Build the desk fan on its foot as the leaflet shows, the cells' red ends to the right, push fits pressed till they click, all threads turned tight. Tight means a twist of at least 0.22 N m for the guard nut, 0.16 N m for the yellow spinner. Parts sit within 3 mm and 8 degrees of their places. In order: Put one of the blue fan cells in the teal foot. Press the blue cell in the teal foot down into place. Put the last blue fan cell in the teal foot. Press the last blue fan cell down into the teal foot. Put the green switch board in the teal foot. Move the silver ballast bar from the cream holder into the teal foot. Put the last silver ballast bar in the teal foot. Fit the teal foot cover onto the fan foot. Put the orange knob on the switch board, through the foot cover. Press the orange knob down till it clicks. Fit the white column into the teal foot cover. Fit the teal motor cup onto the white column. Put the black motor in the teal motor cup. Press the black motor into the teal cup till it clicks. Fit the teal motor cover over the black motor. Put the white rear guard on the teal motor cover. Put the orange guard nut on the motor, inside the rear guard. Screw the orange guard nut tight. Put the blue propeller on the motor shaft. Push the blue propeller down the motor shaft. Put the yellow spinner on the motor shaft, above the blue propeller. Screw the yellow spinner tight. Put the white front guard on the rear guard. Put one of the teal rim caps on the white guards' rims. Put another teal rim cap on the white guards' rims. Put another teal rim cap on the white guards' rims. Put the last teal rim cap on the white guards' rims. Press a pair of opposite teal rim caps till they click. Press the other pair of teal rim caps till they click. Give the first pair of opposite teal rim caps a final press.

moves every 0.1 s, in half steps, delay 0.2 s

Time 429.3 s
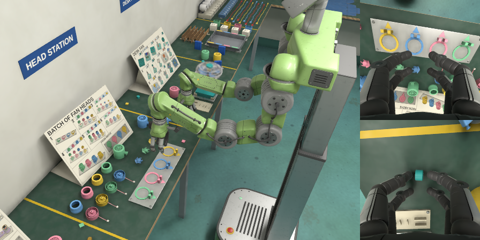C540 R517799614500600500409500540026t519479646i518521646m482521646r482479646e591739593 L486766512500600500474500403031t518523646i518477647m482477647r482523646e556731497

R502478498500448500500
R500484500500444500500
R502488500500442500500
R504488501500442500500
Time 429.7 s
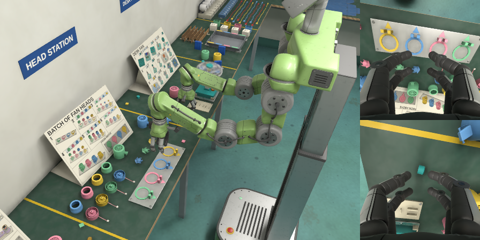C540 R517792614500600500401500515032t519476646i518524646m482524646r482476646e591737593 L486766512500600500474500403031t518523646i518477647m482477647r482523646e556731497

R502486500500442500500
R502488500500442500500
R502490498500442500500
R502490498502442500500
